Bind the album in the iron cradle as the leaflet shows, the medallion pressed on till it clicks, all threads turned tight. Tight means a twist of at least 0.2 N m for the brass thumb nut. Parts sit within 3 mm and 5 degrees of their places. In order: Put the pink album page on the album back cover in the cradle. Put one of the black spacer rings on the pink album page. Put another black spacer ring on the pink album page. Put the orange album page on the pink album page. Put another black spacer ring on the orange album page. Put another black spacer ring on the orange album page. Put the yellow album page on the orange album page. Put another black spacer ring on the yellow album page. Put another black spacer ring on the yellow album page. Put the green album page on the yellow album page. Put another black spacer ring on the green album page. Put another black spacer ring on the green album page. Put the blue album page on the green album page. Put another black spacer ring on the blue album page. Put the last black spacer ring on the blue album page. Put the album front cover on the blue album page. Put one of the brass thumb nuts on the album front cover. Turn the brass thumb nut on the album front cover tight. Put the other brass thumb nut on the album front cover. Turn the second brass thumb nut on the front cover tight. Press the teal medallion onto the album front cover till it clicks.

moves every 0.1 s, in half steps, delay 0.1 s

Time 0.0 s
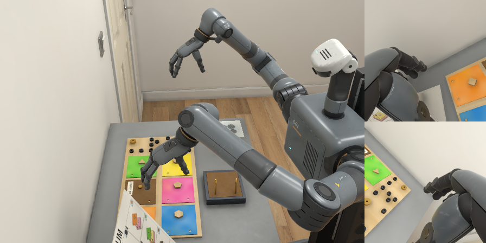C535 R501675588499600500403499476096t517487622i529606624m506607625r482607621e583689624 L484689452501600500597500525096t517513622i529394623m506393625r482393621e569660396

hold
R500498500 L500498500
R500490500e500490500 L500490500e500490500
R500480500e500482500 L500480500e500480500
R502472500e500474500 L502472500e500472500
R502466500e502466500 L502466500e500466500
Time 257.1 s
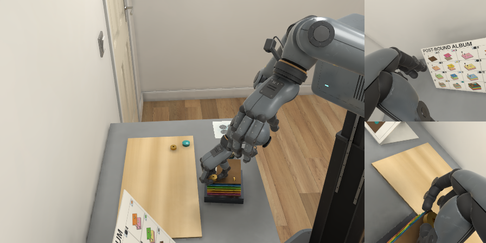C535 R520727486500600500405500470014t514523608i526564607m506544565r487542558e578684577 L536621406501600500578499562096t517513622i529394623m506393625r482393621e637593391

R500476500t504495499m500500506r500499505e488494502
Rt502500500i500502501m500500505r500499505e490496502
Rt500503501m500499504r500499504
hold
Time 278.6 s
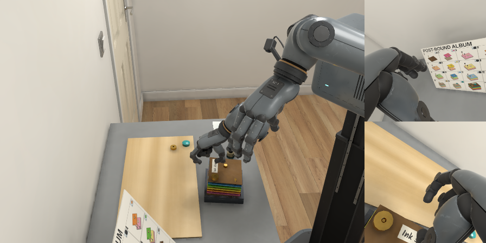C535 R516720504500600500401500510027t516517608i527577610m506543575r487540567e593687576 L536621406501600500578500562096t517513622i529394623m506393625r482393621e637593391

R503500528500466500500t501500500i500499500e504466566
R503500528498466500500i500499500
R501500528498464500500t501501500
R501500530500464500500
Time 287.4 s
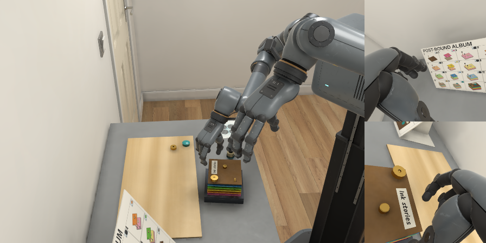C535 R518720511500600500431500428036t517510616i527581615m506543575r487540567e582661604 L536621406501600500578500562096t517513622i529394623m506393625r482393621e637593391

R501492466500442500500t500510491i499490494
R503500466500436500500t500511496i499492498
R503502470500434498500t501506498i500495498m500500499r500500499
R501500474498434498500t500501500i500498500m500501500r500499500
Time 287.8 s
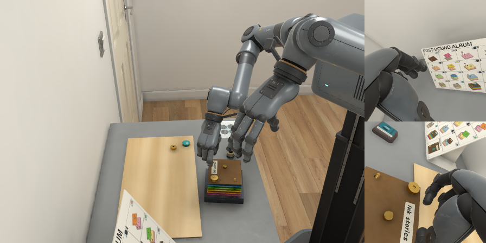C535 R519719504500600501464501407020t517520607i526570609m506543575r487540567e568651605 L536621406501600500578500562096t517513622i529394623m506393625r482393621e637593391

R501500474498436500500t500501500r500499500
R501500474498434500500t500501501i500500501m500500501r500500501
R501500474500434500500t500502500i500496499m500499500r500501500e455512457
R501500472500434500500t501509497i499489496m500500497r500501498
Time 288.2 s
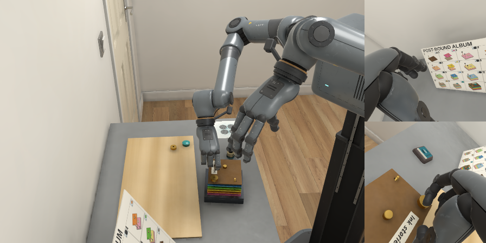C535 R519719498499600501519501402017t518523608i526569609m506544575r487540567e550642596 L536621406501600500578500562096t517513622i529394623m506393625r482393621e637593391

R503500470498434498500t500501500i500500501m500500499r500501500
R503500470498434498500i500503501m500500501r500500501
R503502468500436500500m500500502r500500501
R503508464500440500500
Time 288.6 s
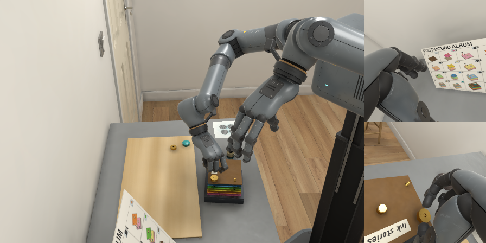C535 R520720491500600500563500422015t518524607i526568609m506544575r487541567e542650583 L536621406501600500578500562096t517513622i529394623m506393625r482393621e637593391

R503518466500448500500i500501500
R501524480500468502500
R500526494
R502522500500500500500
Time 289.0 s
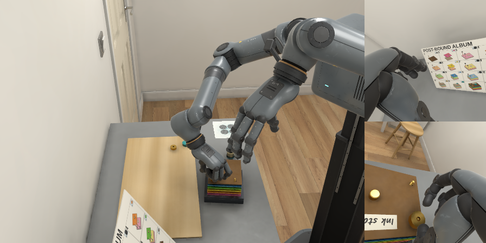C535 R520724486500600500581500441016t517524608i526569609m506544575r487541567e539655573 L536621406501600500578499562096t517513622i529394623m506393625r482393621e637593391

R500514502
R500510502
R500508500
hold
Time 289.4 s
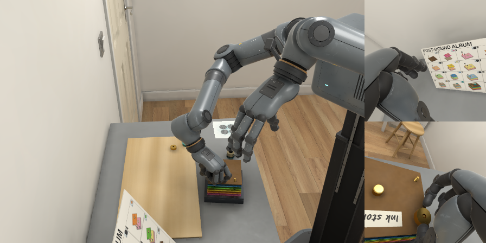C535 R520727486500600500580500441016t517524608i526569609m506544575r487541567e539656572 L536621406501600500578500562096t517513622i529394623m506393625r482393621e637593391

hold
hold
hold
hold
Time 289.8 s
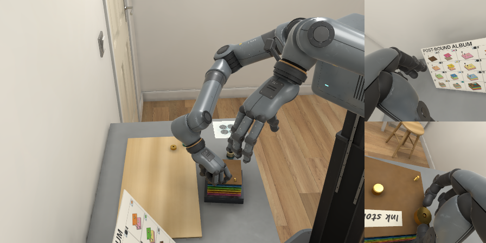C535 R520727486500600500580500440016t517524608i526569609m506544575r487541567e539657572 L536621406501600500578499562096t517513622i529394623m506393625r482393621e637593391

R502504500t500503500i500498500
R502506500t500505500i500495500
R500504500500502500500t500503500
R500502500500508500500t500499500i500495500
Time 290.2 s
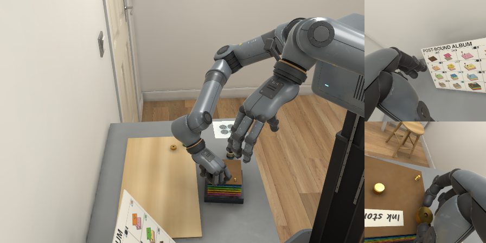C535 R520728486500600500580500440012t517526608i526565609m506544575r487541567e539657572 L536621406501600500578499562096t517513622i529394623m506393625r482393621e637593391

R500502502500532500500i500495500
R498500502500562500500t500501499i500499499
R498500504500582500500t501506498i500497498m500500497r500500497
R496502506500594500500t501509497i500494496
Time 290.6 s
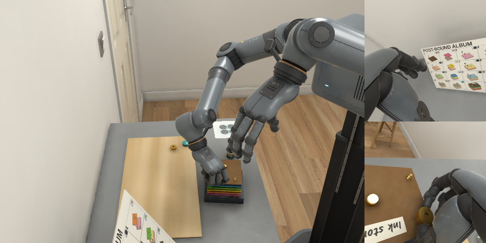C535 R519728487500600501550500413011t517526607i525563608m506544574r487541566e544656581 L536621406501600500578499562096t517513622i529394623m506393625r482393621e637593391

R498502506500596500500m500500497r500500497
R498500504500596500500t502508498i499491497m500500497r500500497
R500498502500592500500m500500497r500500497e579554532
R500498502498584502500t504507498m500500497r500500497
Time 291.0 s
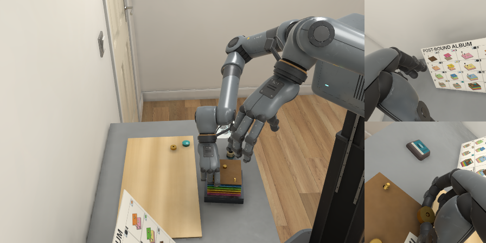C535 R519728488501600501481501402008t514528607i525562608m506544570r487541562e556660591 L536621406501600500578499562096t517513622i529394623m506393625r482393621e637593391

R500500504498554502500m500500497r500500497
R500500502500522502500
Rt506507497m500500497r500501497
hold
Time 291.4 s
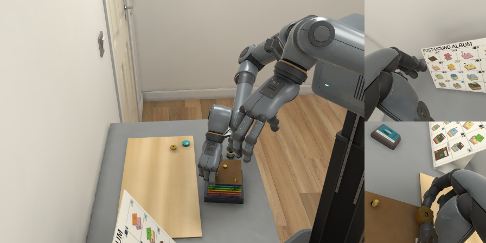C535 R519728488500600500459500409008t514528607i525562609m506544567r487541559e565667592 L536621406501600500578499562096t517513622i529394623m506393625r482393621e637593391

Rm500500497r500501498
hold
Rt505512495i499487492m500501499r500501500
R502500500t506519492i498481488
